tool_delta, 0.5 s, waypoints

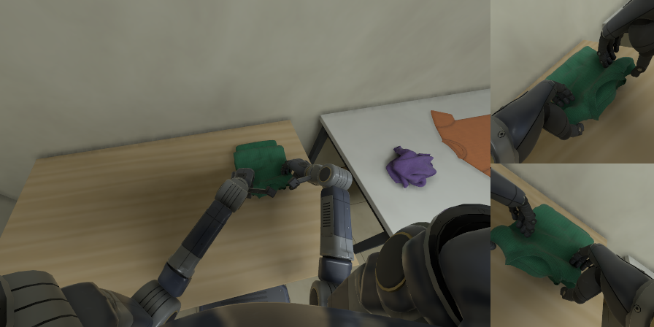R 166 666 369, -16 99 0, -29 -5 96, 53, tips 15 13 124, 21 81 126, 4 81 125, -12 81 122, -27 83 109. L 19 666 334, 16 99 5, -8 6 -100, 52, tips 15 -13 124, 21 -80 125, 4 -81 125, -12 -81 122, -28 -83 109. Base. Camera 1548, 0 83 55, 100 0 0

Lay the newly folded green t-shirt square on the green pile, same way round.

R506511457500500500499t500500500i500500500m500501499r500500500l500500500 L506488457500500500501t500500500i500500500m500500500r500500500l500500500 B500500500
